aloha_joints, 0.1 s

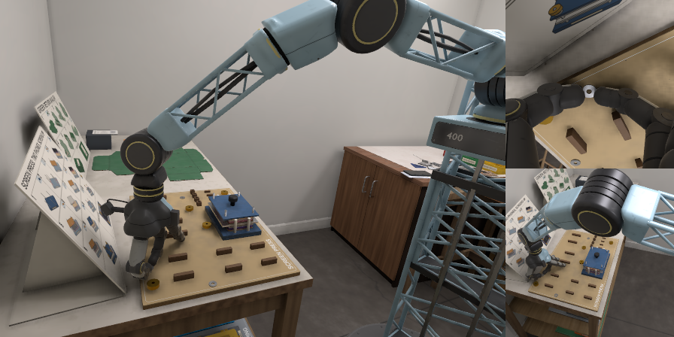R joints 14 76 -20 61 28 47 94, 835 -345 15, 0 0 -100, -68 -73 0, 9, tips 0 -18 158, 30 121 160, 0 15 160, -30 122 160. Torso joints 714. Camera 1022 240 472, -58 -75 -32, -81 58 9
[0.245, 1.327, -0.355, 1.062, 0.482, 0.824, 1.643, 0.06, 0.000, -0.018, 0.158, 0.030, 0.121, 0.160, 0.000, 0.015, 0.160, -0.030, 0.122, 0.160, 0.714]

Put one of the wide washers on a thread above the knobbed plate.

[0.246, 1.327, -0.355, 1.061, 0.482, 0.826, 1.644, 0.00, 0.000, -0.016, 0.156, 0.030, 0.116, 0.164, 0.000, 0.010, 0.157, -0.030, 0.116, 0.164, 0.714]
